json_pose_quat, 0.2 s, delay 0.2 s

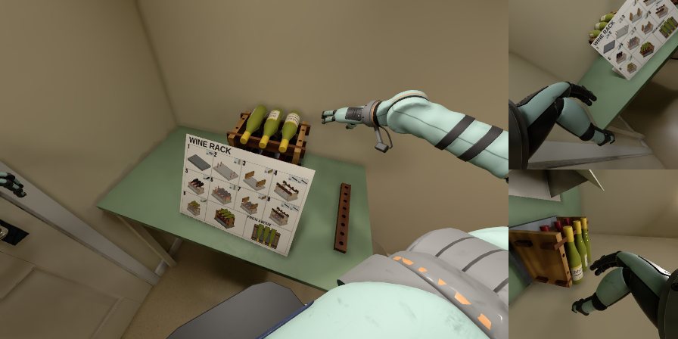R 415 -506 304, 56 -42 -71, 70 71 13, 63, tips 13 2 105, 20 77 105, 5 77 106. L 473 321 321, 0 0 -100, -62 78 0, 63, tips 13 -1 105, 21 -77 105, 6 -77 106. Base. Head -27 46. Camera 76 -36 638, 60 -31 -73, -45 -89 1
{"right": {"position": [0.415, -0.506, 0.304], "rotation": [0.369, 0.373, 0.847, -0.088], "gripper": 0.063, "thumb": [0.013, 0.002, 0.105], "index": [0.020, 0.077, 0.105], "middle": [0.005, 0.077, 0.106]}, "left": {"position": [0.473, 0.321, 0.321], "rotation": [0.001, -0.331, 0.944, 0.001], "gripper": 0.063, "thumb": [0.013, -0.001, 0.105], "index": [0.021, -0.077, 0.105], "middle": [0.006, -0.077, 0.106]}, "base": [0.000, 0.000, 0.000], "head": [-0.467, 0.799]}

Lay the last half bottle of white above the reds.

{"right": {"position": [0.395, -0.513, 0.310], "rotation": [0.368, 0.375, 0.846, -0.091], "gripper": 0.062, "thumb": [0.013, 0.001, 0.105]}, "left": {"rotation": [0.001, -0.331, 0.944, 0.002], "gripper": 0.062, "index": [0.020, -0.077, 0.105], "middle": [0.006, -0.078, 0.106]}}
